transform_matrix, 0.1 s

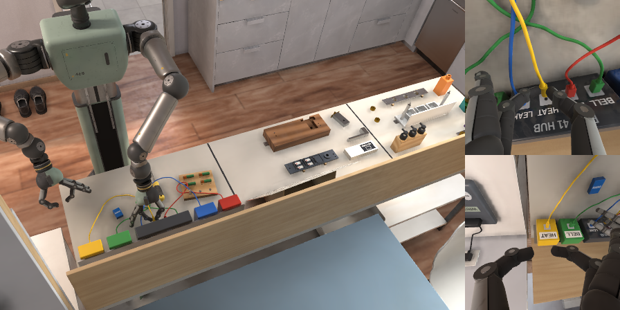R 590 -241 190, 58 16 -80, -18 98 6, 25, tips 0 -22 129, 23 102 129, 0 20 131, -23 102 130. L 685 64 64, 39 3 -92, 23 96 13, 7, tips 0 15 145, 23 -89 140, 0 -10 146, -23 -84 142. Base. Camera 1572 -81 1558, -56 30 -77, 39 92 7
right matrix: -0.791 -0.183 0.584 0.590 -0.112 0.981 0.156 -0.241 -0.601 0.059 -0.797 0.190; gripper: 0.025; thumb: 0.000 -0.022 0.129; index: 0.023 0.102 0.129; middle: 0.000 0.020 0.131; ring: -0.023 0.102 0.130
left matrix: -0.889 0.232 0.394 0.685 0.264 0.964 0.027 0.064 -0.374 0.128 -0.919 0.064; gripper: 0.007; thumb: 0.000 0.015 0.145; index: 0.023 -0.089 0.140; middle: 0.000 -0.010 0.146; ring: -0.023 -0.084 0.142
base: 0.000 0.000 0.000

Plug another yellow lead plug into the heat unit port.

right matrix: -0.791 -0.183 0.584 0.589 -0.111 0.981 0.157 -0.242 -0.602 0.059 -0.796 0.191; index: 0.023 0.102 0.130; middle: 0.000 0.021 0.131
left matrix: -0.888 0.231 0.398 0.686 0.262 0.965 0.026 0.064 -0.378 0.127 -0.917 0.061; gripper: 0.000; thumb: 0.000 0.008 0.142; index: 0.023 -0.092 0.137; middle: 0.000 0.000 0.142; ring: -0.023 -0.085 0.141
